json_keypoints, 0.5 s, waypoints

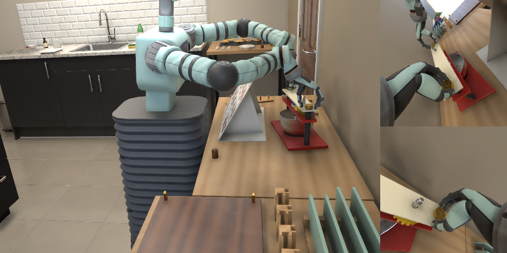R 586 -218 174, 0 0 -100, 98 -19 0, 36, tips 12 15 104, 20 64 105, 5 64 105. L 544 36 173, 0 0 -100, -30 95 1, 18, tips 16 -24 104, 20 -57 106, 4 -53 105. Base. Camera 391 -1502 605, -17 91 -36, 98 16 -7
{"right": {"points": [585.9, -217.0, 294.1, 558.7, -212.3, 174.0, 613.6, -222.8, 174.2], "thumb": [12.5, 15.2, 104.2], "index": [19.9, 63.7, 105.1], "middle": [4.9, 63.6, 105.3]}, "left": {"points": [544.5, 36.0, 293.2, 538.3, 54.6, 173.3, 549.7, 18.3, 173.1], "thumb": [15.9, -24.2, 104.2], "index": [20.2, -56.6, 105.5], "middle": [4.4, -53.1, 104.8]}, "base": [0.0, 0.0, 0.000]}

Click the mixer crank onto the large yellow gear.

{"right": {"points": [584.9, -217.2, 294.6, 557.7, -212.4, 174.5, 612.9, -223.0, 174.7], "thumb": [12.2, 15.2, 104.0], "index": [20.2, 63.9, 105.3], "middle": [4.9, 63.6, 105.4]}, "left": {"points": [543.0, 35.1, 293.5, 544.6, 46.3, 173.5, 540.5, 25.1, 173.4], "thumb": [12.5, -46.7, 96.0], "index": [18.2, -41.0, 100.6], "middle": [4.4, -42.8, 100.8]}, "base": [-0.1, 0.0, 0.000]}
